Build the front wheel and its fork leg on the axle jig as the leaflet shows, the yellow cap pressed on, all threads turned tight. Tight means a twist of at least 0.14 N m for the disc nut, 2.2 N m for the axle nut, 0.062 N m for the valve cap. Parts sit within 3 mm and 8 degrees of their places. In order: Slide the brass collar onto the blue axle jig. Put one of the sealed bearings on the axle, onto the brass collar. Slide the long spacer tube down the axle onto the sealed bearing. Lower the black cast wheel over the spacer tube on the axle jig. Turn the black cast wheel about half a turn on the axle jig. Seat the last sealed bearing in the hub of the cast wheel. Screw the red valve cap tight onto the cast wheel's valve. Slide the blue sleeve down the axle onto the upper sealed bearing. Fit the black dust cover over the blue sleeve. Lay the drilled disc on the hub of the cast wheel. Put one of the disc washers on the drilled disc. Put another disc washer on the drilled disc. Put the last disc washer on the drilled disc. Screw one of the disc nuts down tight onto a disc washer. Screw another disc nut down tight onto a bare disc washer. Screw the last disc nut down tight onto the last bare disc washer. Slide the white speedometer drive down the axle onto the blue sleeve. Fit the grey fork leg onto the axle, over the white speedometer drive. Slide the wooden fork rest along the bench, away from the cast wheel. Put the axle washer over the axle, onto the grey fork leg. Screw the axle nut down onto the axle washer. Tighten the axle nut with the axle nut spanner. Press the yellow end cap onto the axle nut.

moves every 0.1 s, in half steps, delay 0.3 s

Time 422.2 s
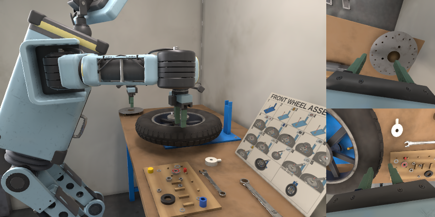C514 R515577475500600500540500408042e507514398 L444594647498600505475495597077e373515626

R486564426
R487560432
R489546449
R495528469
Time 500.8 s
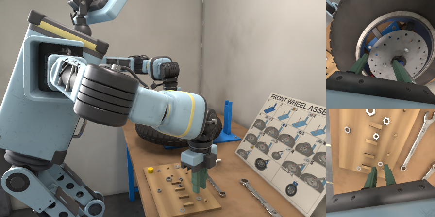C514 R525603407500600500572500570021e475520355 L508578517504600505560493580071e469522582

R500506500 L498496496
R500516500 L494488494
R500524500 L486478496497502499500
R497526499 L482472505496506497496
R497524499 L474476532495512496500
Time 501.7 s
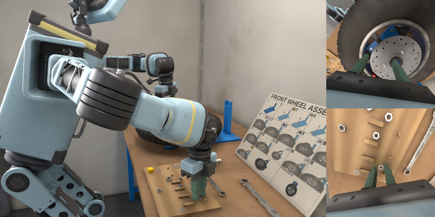C514 R525609407500600500572500570021e476522356 L503572521507600502565494576064e466520587

R500502500500500500496 L451508578490526494497
L448512577488526495500
R500502500500500500496 L447514578488526495500
L443514576489526497500
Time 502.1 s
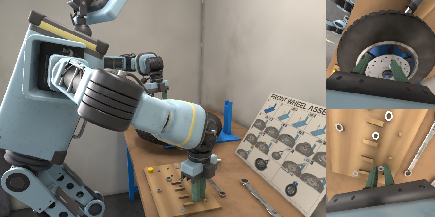C514 R525610407500600500572500570014e476523356 L493572538512599492579495562057e450521607

L442514574489526497500
L441516572489526497500
L439522569487526498500
L441532563488524499500
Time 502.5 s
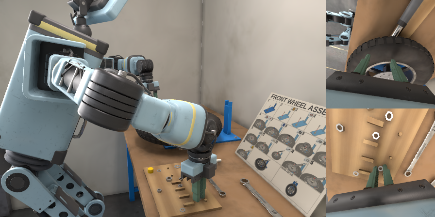C514 R525610407500600500572500570014e476523356 L481575555513597481589497545057e425523622

L442542561490522498500
L442550558490522498500
L443554555491522500500
L443554551491520500500
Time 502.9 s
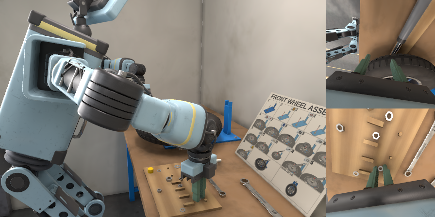C514 R525610407500600500572500570014e476523356 L467581570510595470596498528057e399522628

L446550547491518500500
L461536537494514501500
L476524522496510502500
L490512510
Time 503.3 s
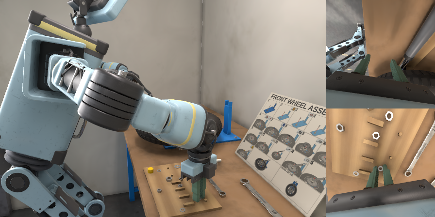C514 R525610407500600500572500570014e476523356 L455593582506592462599499513057e383519628

hold
hold
hold
hold
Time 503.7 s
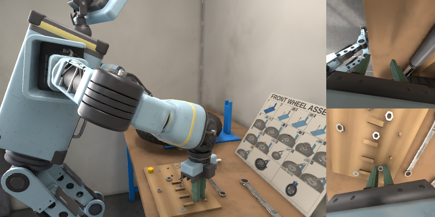C514 R525610407500600500572500570014e476523356 L450598586503591459600500507057e379518627

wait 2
R501490502 L500500500
R500476509
R500462530500498500500
R500454552500496500500
R503456578500494500500
R503462596500492500500e557490547 L500500500
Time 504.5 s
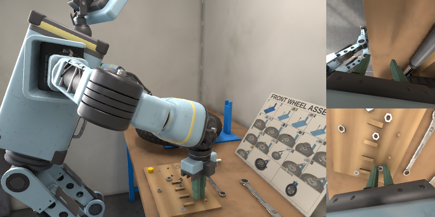C514 R525608408500600500572500570014e476522356 L450598586502591459600500507057e379518627

R502464601500492500500
R504462600500492500500
R502464601501492502500
R503464603501492502500
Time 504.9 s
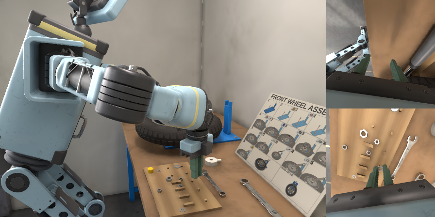C514 R525599424500600500568500573014e484521362 L450598586502591459600500507057e379518627

R504464602500492500500
R502464601500492500500e550484580
R502464601500492500500
R502464601500492500500
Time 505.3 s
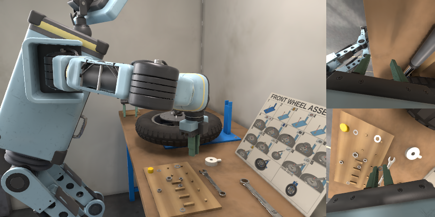C514 R525590446500600499564501577014e496520376 L450598586502591459600500507057e379518627

R502468601502492499500
R504470602501492497500e528486594
R504474605499490498500e522484597
R502478606500490500500e516490602
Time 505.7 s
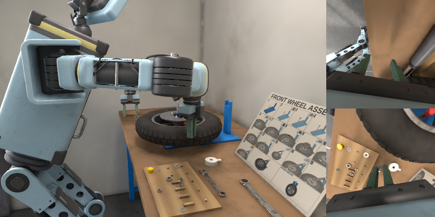C514 R525582469500600499559501581014e506517395 L450598586502591459600500507057e379518627

R502484606500492500500e509496602
R504484605502492499500e502494601
R504484605502492499500
R504482605501492497500
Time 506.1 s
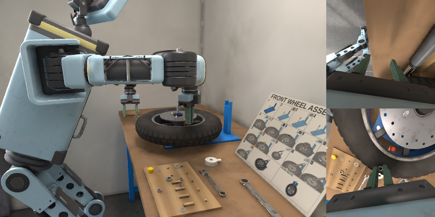C514 R525576492500600498553501585014e511514417 L450598586502591459600500507057e379518627

R502486601499492498500
R502486594500492500500
R501490570500494500500
R500494543501496497500
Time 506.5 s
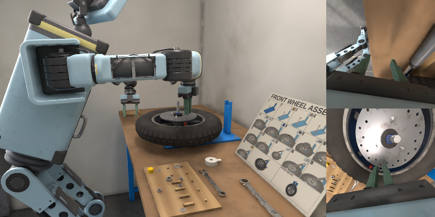C514 R526572515501600498548501588014e510513440 L450598586502591459600500507057e379518627

R501496520
hold
hold
hold
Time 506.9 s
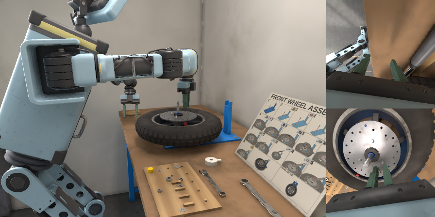C514 R526570531501600498544501590014e504514457 L450598586502591459600500507057e379518627

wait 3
R500506500
R501512502
R501520502
R501526502e498506505
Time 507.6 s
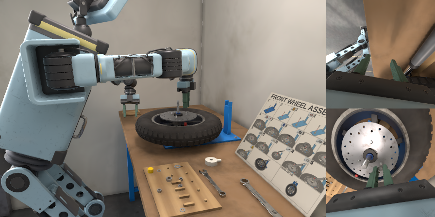C514 R526570532502600498543501590014e504514458 L450598586503591459600500507057e379518627

R500524500
R500518500
R500514500
hold
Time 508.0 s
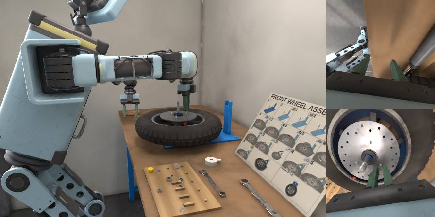C514 R526574532502600498544501590014e504515458 L450598586503591459600500507057e379518627

R500502500
hold
hold
hold
